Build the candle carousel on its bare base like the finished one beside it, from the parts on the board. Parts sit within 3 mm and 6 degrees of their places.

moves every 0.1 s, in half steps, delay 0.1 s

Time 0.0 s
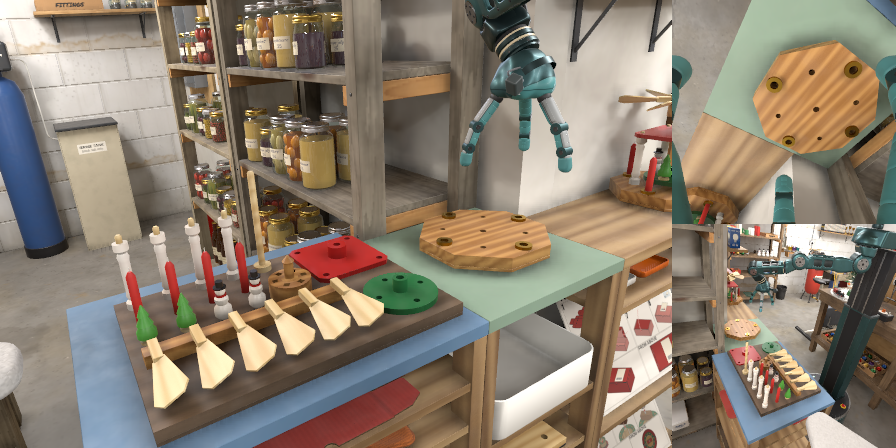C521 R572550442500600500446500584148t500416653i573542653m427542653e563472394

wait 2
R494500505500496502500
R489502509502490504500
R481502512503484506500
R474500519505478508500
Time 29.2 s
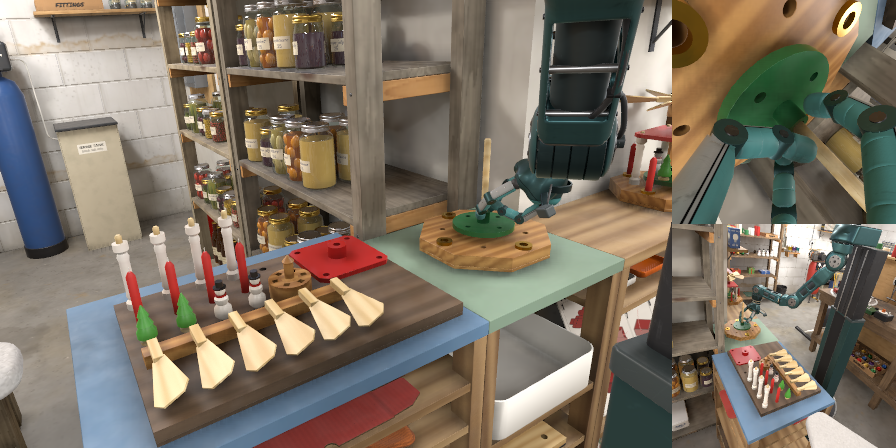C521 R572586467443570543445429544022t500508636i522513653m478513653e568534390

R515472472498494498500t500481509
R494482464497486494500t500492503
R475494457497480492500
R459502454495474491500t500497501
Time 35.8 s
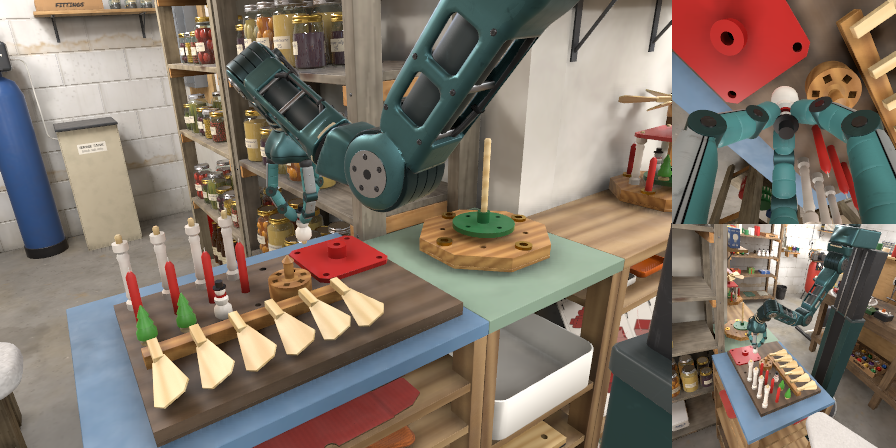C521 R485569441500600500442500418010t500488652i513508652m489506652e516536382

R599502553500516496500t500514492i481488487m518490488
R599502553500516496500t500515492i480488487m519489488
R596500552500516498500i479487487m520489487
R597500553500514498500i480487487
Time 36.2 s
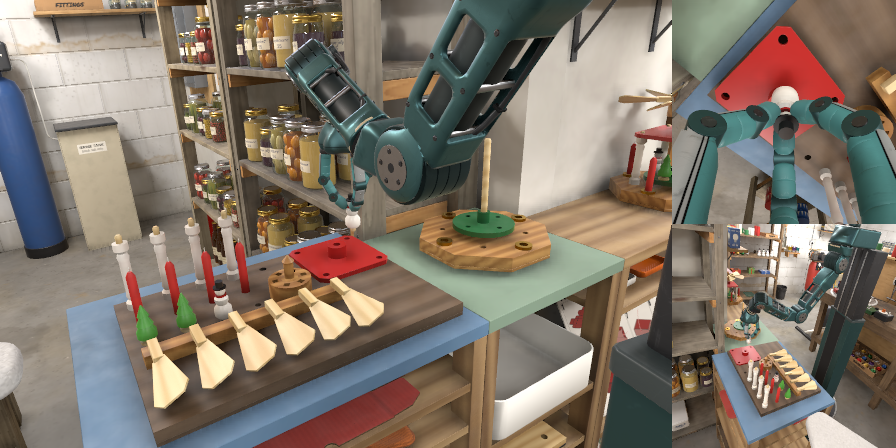C521 R506569452501600499433500426010t500488652i513507652m489506652e525536387

R599500553500514498500
R598500551498516498500
R598500551498516498500
R598502551500516498500
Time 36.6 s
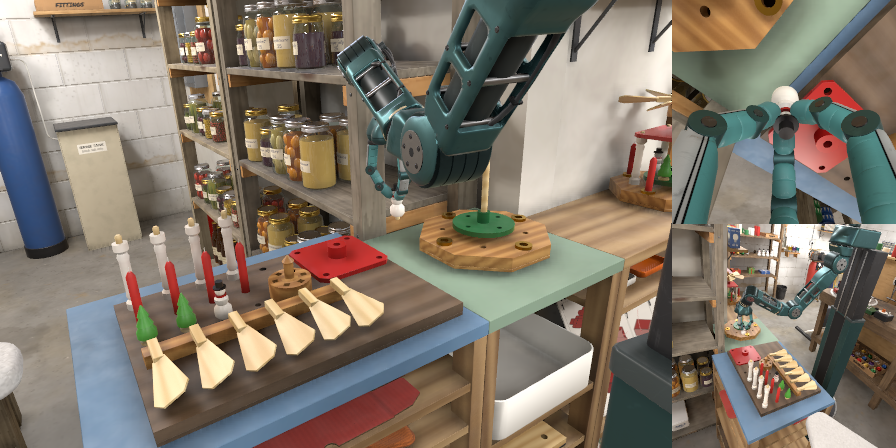C521 R527569464502600497425499434010t500488652i513507652m489506652e533534395

R598502551500516498500
R596502552500516498500
R590504548500514498500
R581506541500512498500
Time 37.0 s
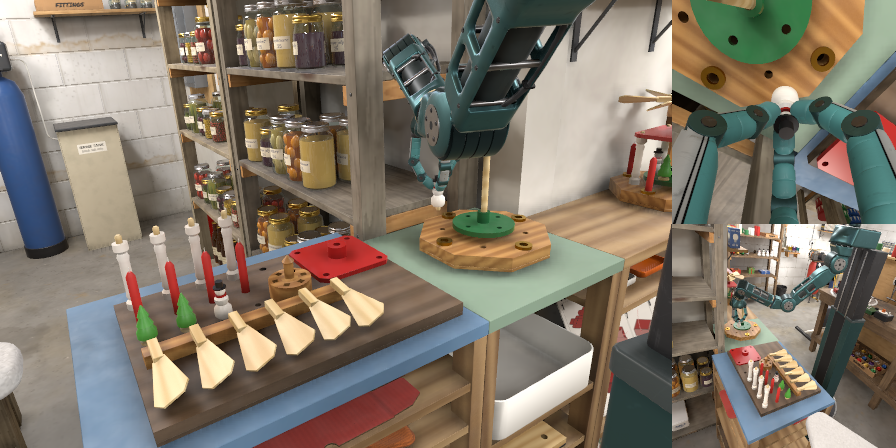C521 R548570475502600495417499444010t500488652i513507652m489506652e541528404

R561510525500508498500
R537514508500506498500
R516512498
Ri479487486m520489487
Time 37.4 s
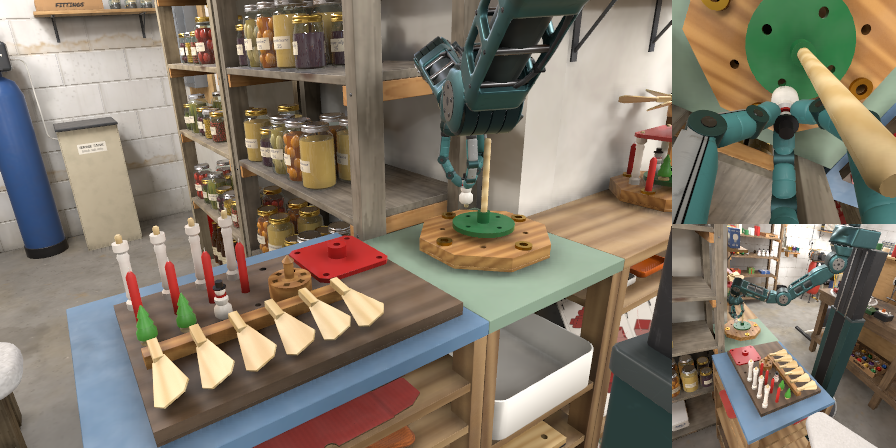C521 R562572481503600494414499449010t500488652i513507652m489506652e547523410

R500500500
hold
hold
R500510500
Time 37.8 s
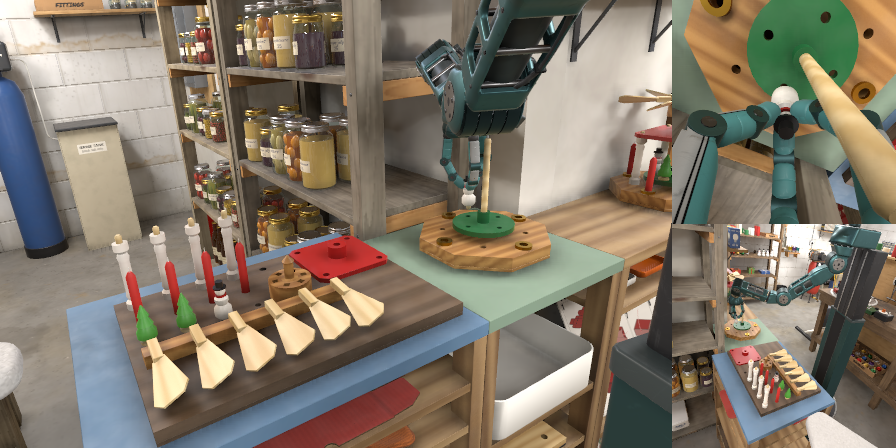C521 R563573481503600495414500450010t500488652i513507652m489506652e548523409

R500524500
R498530500
R498526502
R500516500
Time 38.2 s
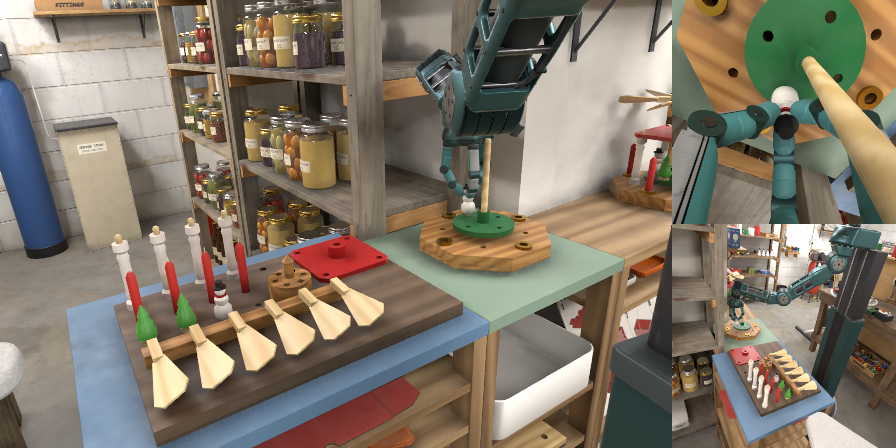C521 R563577481503600494414500450010t500488652i513507652m489506652e548523409

hold
Ri480487486m520490487
R500500500i480487486m520490487
Ri480487486m520490487
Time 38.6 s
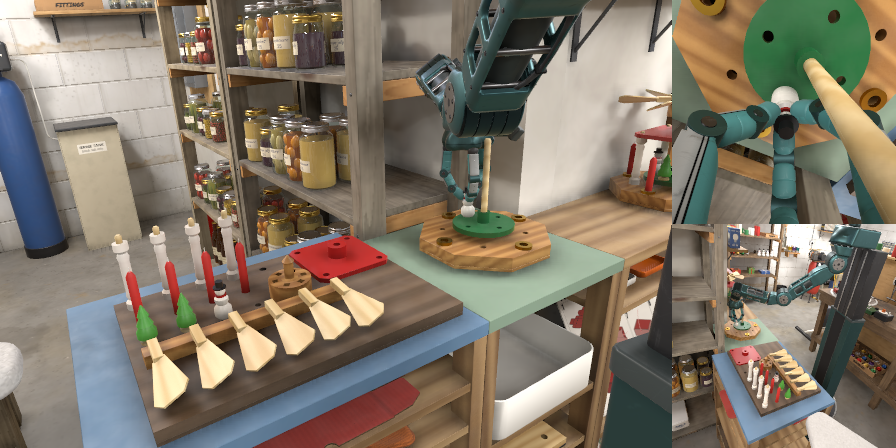C521 R563579481503600495414500450010t500488652i513507652m489506652e548523409

Ri480487486m520490487
Rt500509495i487492492m512494493
Rt500502499i498498499m502499499
Rt500499500i501500500m499500500
Rt500499500i501501500m499501500
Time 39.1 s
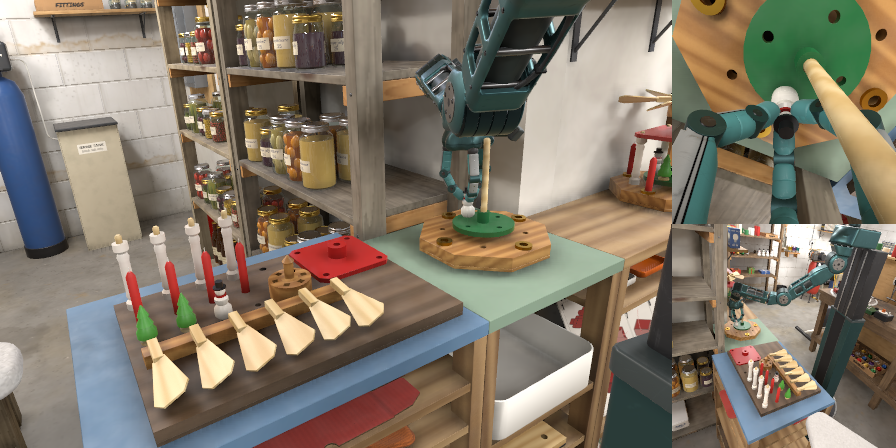C521 R563579481503600495414500450012t500487652i514508652m488507652e548523409

Rt500498500i501501500m499501500
Rt500498500i502501500m498501500
Rt500493500i505503500m494504500
Ri505503500
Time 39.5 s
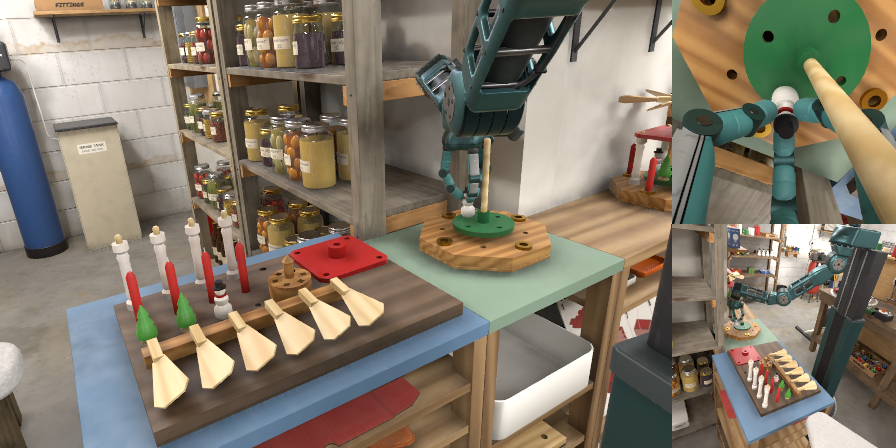C521 R563579481503600495414500450016t500484652i516509652m487508652e548523409

Ri503502500
Rt500498500
R500494500
R500476500
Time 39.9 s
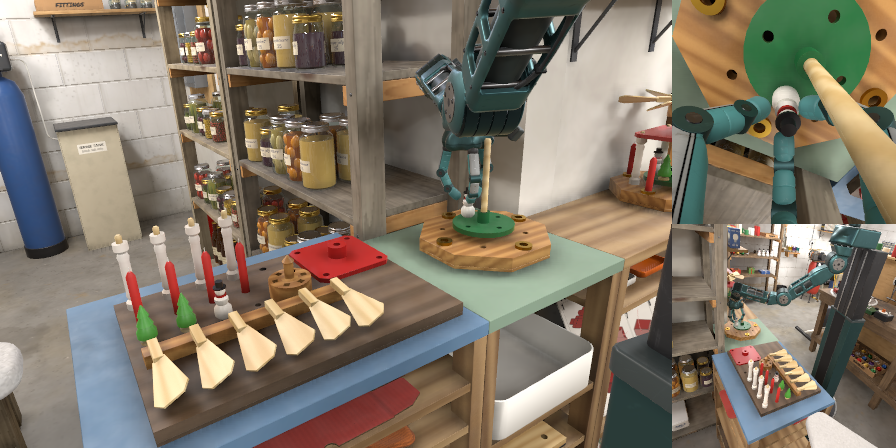C521 R563579481503600495414500450027t500479652i520511652m481511652e548523409

R496464500
R486466500500498500500
R471474495500496500500t500499500
R452480481500494502500
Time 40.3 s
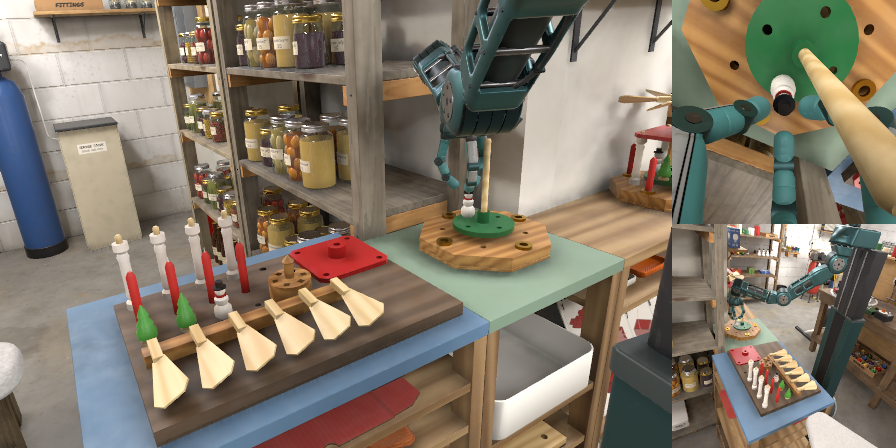C521 R561572481503600495414500449028t500478652i520511652m481511652e547523410

R434486465500492502500
R420492453502490500500
R413496443502488500500
R411502440500488500500
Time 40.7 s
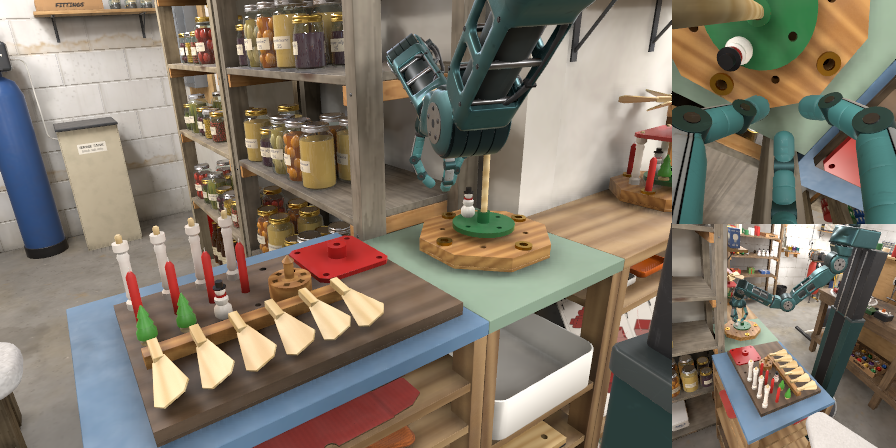C521 R546569473503600496418501443028t500477652i520511652m481511652e541528403

R411504440500488502500
R411506440500488502500
R411506440500488502500
R411506440498488502500
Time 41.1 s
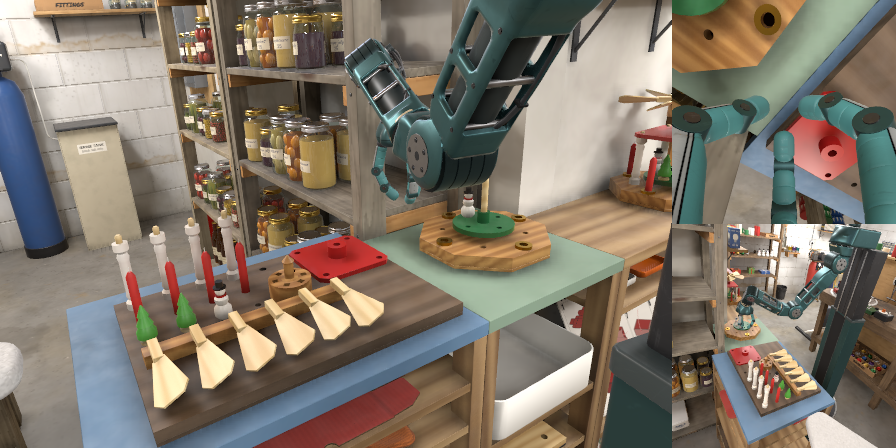C521 R526570460503600498423501436028t500477652i520511652m481511652e534535393

R409504440498486500500
R409504440500486500500
R411506440500488502500
R411506440500488502500
